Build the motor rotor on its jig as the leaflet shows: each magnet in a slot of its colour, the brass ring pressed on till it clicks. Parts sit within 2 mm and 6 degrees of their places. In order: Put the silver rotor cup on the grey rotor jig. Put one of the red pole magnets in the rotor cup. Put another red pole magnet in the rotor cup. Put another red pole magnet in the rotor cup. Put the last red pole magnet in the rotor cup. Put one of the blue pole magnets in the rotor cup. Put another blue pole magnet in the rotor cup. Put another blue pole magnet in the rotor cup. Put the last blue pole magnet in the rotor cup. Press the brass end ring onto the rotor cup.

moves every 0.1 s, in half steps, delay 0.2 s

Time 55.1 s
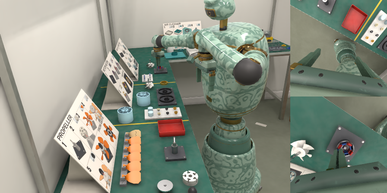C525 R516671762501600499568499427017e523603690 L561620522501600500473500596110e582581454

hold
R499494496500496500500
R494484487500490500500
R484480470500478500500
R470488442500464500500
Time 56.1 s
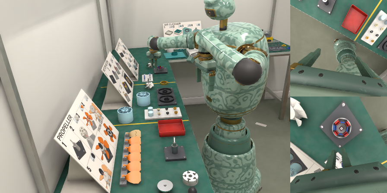C525 R504669741501600501594499465018e510603668 L561620521501600500473500596110e582581454

R470518436498454501500
R483526461497466499500
R492526484499482498500
R496520495500492500500
R501514502
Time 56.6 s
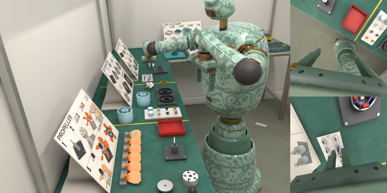C525 R496673726501600501600499501018e506607655 L561620522501600500473500596110e582581454

R503508503
hold
hold
hold
R500498500500500500482
hold
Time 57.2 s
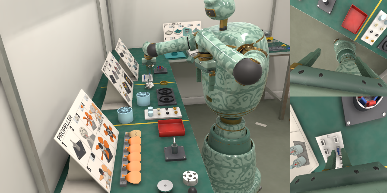C525 R496675726501600501600499502018e506608655 L561620521501600501473500596110e582581454

hold
hold
R502490499
R503468501500496500500
R507448508500488500500
R519438525500472500500
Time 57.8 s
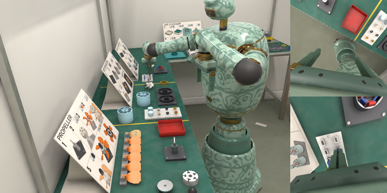C525 R496674726501600501600499503004e506607655 L561620522501600500473500596110e582581454

R535448547500458500500
R551468571500446500500
R561488587500440500500
R564498590500438500500
R556502578500444500500
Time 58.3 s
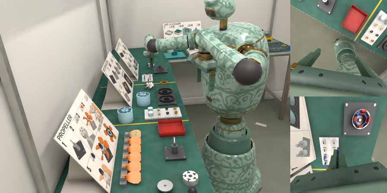C525 R504662737501600501593499536004e509604667 L561620521501600501473500596110e582581454

R542506556500458500500
R527512535502474499500
R511518515502488499500
R502518506
R500514500
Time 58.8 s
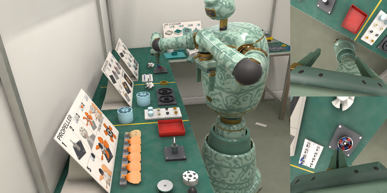C525 R515664752501600501573499568004e516607680 L561620522501600501473500596110e582581454

R502508499
hold
R500500500
hold
hold
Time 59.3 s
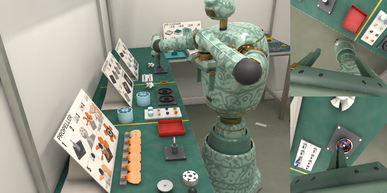C525 R515667753501600501573499568004e517609680 L561620522501600500473500596110e582581454

hold
R500502500
R498506501
R498508501
R500510500
R500510500
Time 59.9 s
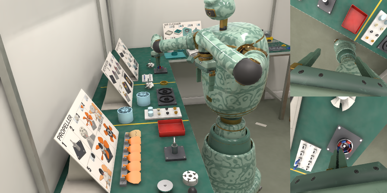C525 R515668753501600501573498568004e517609681 L561620522501600500473500596110e582581454

R500510500
R500508500
R502506499
hold
hold
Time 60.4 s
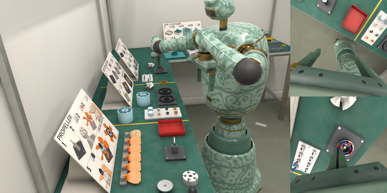C525 R515671753501600501573498568004e517611681 L561620522501600500473500596110e582581454

R500500500
hold
R500500500501498502514
hold
R500498500500500500500
hold
R499496498500502500500
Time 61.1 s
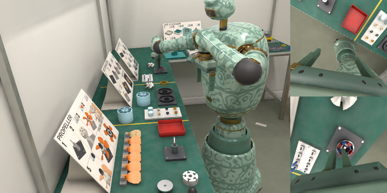C525 R515671753500600502572499569018e517611681 L561620522501600500473500596110e582581454

R494488489500504500500
R481482475500512500500
R464488455500524500500
R447496437500534500500
R439500424500542500500
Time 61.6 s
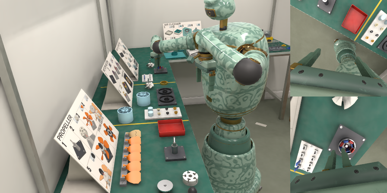C525 R512668749501600502577499564018e514609675 L561620522501600500473500596110e582581454

R435500418498548501500
R432498417498550501500
R433500419500548500500
R439502424500546500500
R449510437498538501500
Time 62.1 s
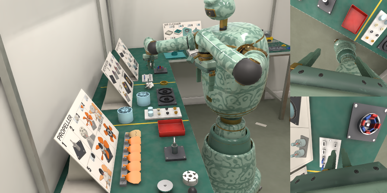C525 R496668730501600501596499529018e506605656 L561620522501600500473500596110e582581454

R466520456498528501500
R481526475500518500500
R492524490
R497518499500502500500
R500510500
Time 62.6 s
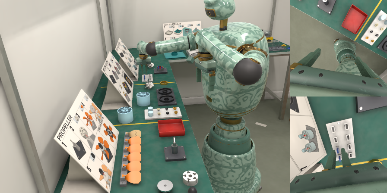C525 R486673718501600501600499502018e505606648 L561620522501600500473500596110e582581454

R500504500
hold
hold
R501500502500500500482
hold
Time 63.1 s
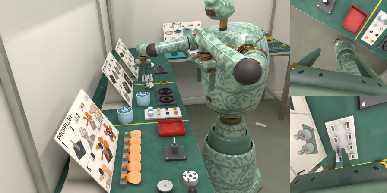C525 R485675717501600501600499502018e505607648 L561620521501600501473500596110e582581454

R502498499
R502480499
R503456503500498500500
R513442515500490500500
R529440530500482500500
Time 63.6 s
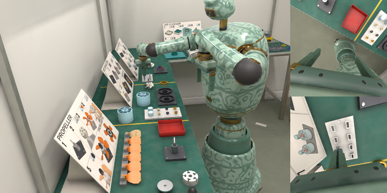C525 R485672718501600501600499502004e505604648 L561620522501600500473500596110e582581454

R550458555500472500500
R565480573498464501500
R573496587499458498500
R573500587500456500500
R573500585500456500500
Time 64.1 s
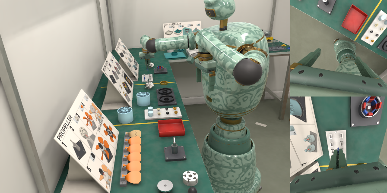C525 R497662730501600500597499525004e507601661 L561620521501600501473500596110e582581454

R573498587500456500500
R573500585502460499500
R572500582503464501500
R558504567503474501500
R542508549501482502500
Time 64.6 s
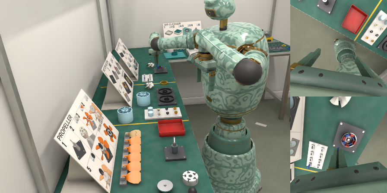C525 R515662752501600501580499559004e517605682 L561620522501600501473500596110e582581454

R519514525
R508518510502498499500
R501518502
R500512500
hold
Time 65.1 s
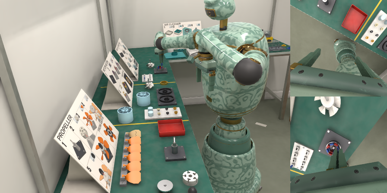C525 R523666761500600501573499568004e522607689 L561620522501600501473500596110e582581454

hold
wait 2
R499502498500498500500
R499506498
R502508499
R503510501
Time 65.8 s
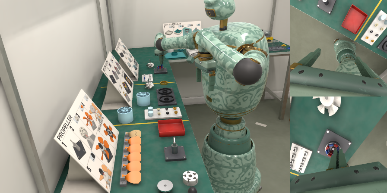C525 R522668761501600502573499569004e522608688 L561620522501600500473500596110e582581454

R502510499
R500510500
R500510500
R500510500
hold
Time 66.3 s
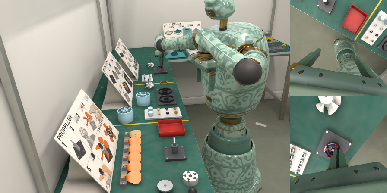C525 R523670761501600502573498569004e523610689 L561620522501600500473500596110e582581454

hold
hold
R500498500498500501514
hold
hold
hold
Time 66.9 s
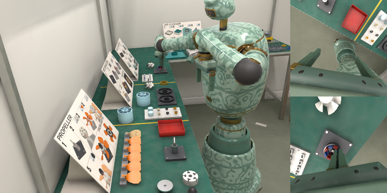C525 R522671761501600501573499569017e523610689 L561620522501600500473500596110e582581454

R498496494
R490486484500504500500
R478482467500510500500
R460490444500516500500
R445498424500524500500
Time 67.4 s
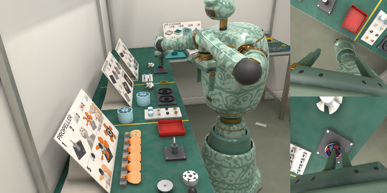C525 R521669758500600501574499567018e520609686 L561620522501600500473500596110e582581454

R437500413500532500500
R435498408500538500500e457496409
R437498407499542498500
R437500405499542498500
R434502404498542501500
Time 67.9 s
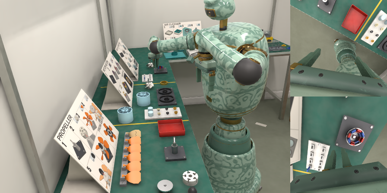C525 R506669738500600502589499545018e509607663 L561620522501600500473500596110e582581454

R435502408498540501500
R437504412498536501500
R444506422500530500500
R460516444500522500500
R478524465498516501500
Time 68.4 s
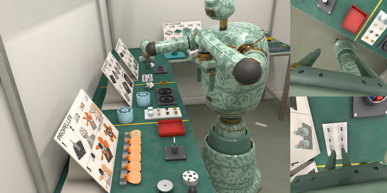C525 R489669715501600501599499511018e504604642 L561620522501600500473500596110e582581454

R491526486498508501500
R499520496
R502512499
R503506501
R503502501
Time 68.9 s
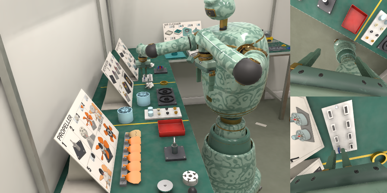C525 R485675708501600501600499502018e505606639 L561620522501600500473500596110e582581454

hold
hold
R500500500500500500482
hold
hold
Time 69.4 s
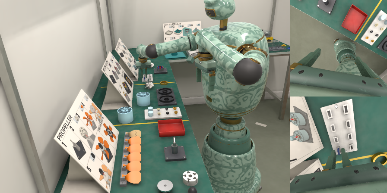C525 R485675708501600500600499502012e505606639 L561620521501600501473500596110e582581454

hold
R502498499
R502478499
R503454501500502500500
R513438515500510500500
R530438532500520500500
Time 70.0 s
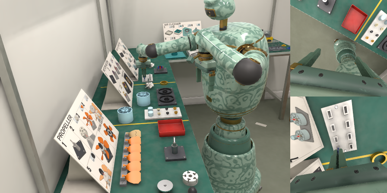C525 R485671708501600501600499501004e504604639 L561620522501600500473500596110e582581454

R549458558500532500500
R563480576499540498500
R573496585499548498500
R573500587500550500500
R574498589503552501500
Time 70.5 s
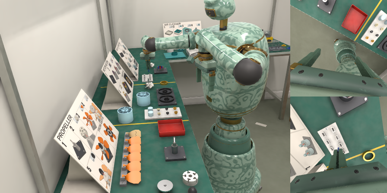C525 R499662724502600500596498472004e505597652 L561620522501600501473500596110e582581454

R576496588502550499500
R573496587500546500500
R569498580500540500500
R558504565502530499500
R539512546503520501500
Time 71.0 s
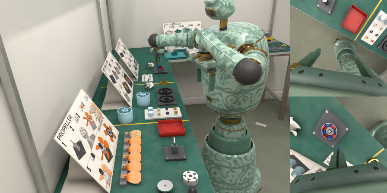C525 R518662746501600499575498434004e512596675 L561620522501600501473500596110e582581454

R520520527503510501500
R508522512
R503518501
R499510498500500500500
R500504500
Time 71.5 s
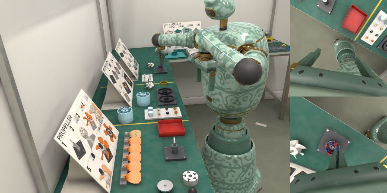C525 R523667753501600500569499427004e516599681 L561620522501600501473500596110e582581454

hold
hold
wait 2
R501502502
R501504504
R503506503
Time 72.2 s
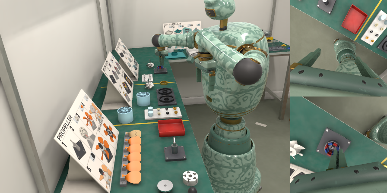C525 R523667753501600500569499427004e516599682 L561620522501600500473500596110e582581454

R503508501
R500510500
R500510500
R500508500
R501506502
